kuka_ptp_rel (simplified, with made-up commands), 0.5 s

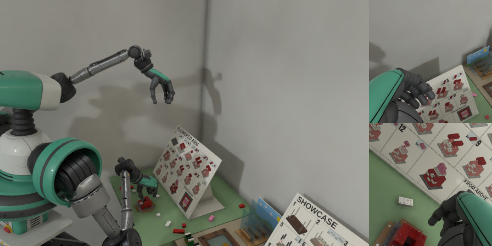R joints 13 27 -31 124 -7 -97 62, 440 -173 59, 3 0 -100, 88 -47 3, 25, tips 15 19 124, 14 75 125, 6 43 69, -10 41 60, -22 40 55. L joints 125 -11 -81 36 111 -79 26, 509 -197 500, -27 -22 -94, -82 57 10, 45, tips 15 -17 124, 21 -77 125, 4 -77 125, -13 -77 122, -28 -80 109. Torso joints 267. Base. Camera -427 -862 878, 79 47 -38, 52 -85 3

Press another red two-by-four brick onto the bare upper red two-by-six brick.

R: PTP_REL {A1 0.16, A2 1.40, A3 0.18, A4 -0.15, A5 -2.27, A6 2.75, A7 0.33}
R: GRIP(25.9)
R: SET_middle({middle_x 0.0, middle_y 0.4, middle_z 4.9})
R: SET_ring({ring_x 0.1, ring_y 1.5, ring_z 4.2})
R: SET_little({little_x -0.4, little_y 0.1, little_z 1.1})
L: PTP_REL {A1 0.01, A2 0.06, A3 0.00, A4 0.11, A5 0.00, A6 0.01, A7 0.06}
L: GRIP(45.1)
